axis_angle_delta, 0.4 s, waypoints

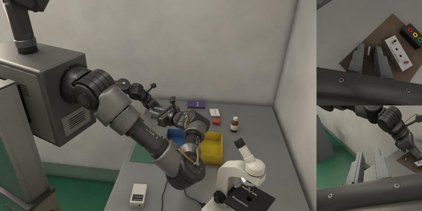R 447 -224 179, 27 95 -18, 96 -24 17, 20. L 712 -100 18, 59 -40 -70, -57 -82 0, 20. Camera -443 -809 839, 73 46 -51, 52 -85 -2

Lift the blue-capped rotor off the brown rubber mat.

right position: 0.0 0.0 0.0
left position: 0.0 -0.1 -0.2; rotation: -0.24 0.76 0.60 0.2; gripper: 0.0
